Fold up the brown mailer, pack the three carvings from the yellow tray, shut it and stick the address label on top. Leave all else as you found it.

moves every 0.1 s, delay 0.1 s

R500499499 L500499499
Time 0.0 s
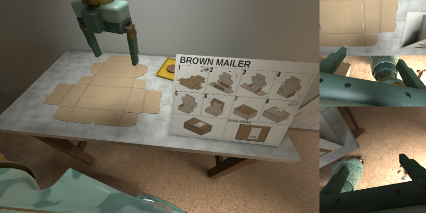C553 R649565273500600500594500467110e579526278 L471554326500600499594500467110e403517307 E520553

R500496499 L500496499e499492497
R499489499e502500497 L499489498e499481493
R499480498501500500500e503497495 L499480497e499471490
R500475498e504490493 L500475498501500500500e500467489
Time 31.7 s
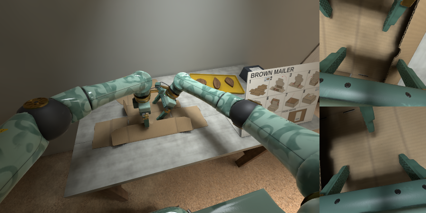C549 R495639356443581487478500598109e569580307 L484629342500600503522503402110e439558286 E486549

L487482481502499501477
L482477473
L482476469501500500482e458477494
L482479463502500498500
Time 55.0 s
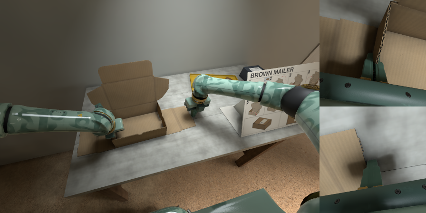C549 R546641351500600502596499528000e598564305 L447638326489591539596499528002e400549275 E486549

R492502502
R493502501
R495501501500500501500
R495496501 L499511499
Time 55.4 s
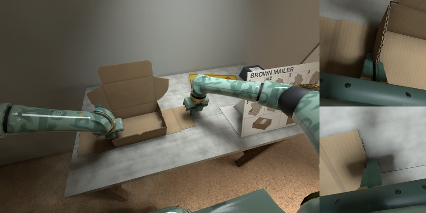C549 R544641351501600502596499528000e597564305 L447638326489592539596499528002e400549275 E486549

R495489500
R493482499
R490478498
R487478497
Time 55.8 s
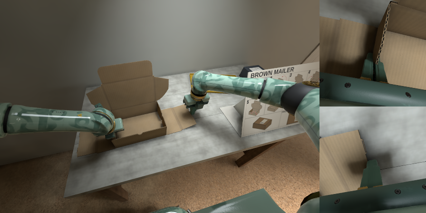C549 R543636351501600502596499528000e597562306 L447638326489592538596499528002e400548274 E486549

R485480496
R482482496
R483485496
R498496500500500504500
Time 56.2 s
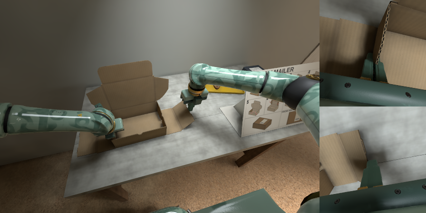C549 R539627349501600502596499528000e596558307 L447638326489592538596499528002e400549274 E486549

R515509505499500507500
R521518507499500508500
R517523506499500508500
R508526503499500507500
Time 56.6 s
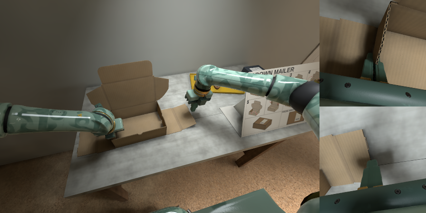C549 R544632351491600501596508528000e601560304 L447638326489592538596499528002e400548274 E486549

R501526501499499506500
R495516499500499506500
R493505499501500505500
R495500499
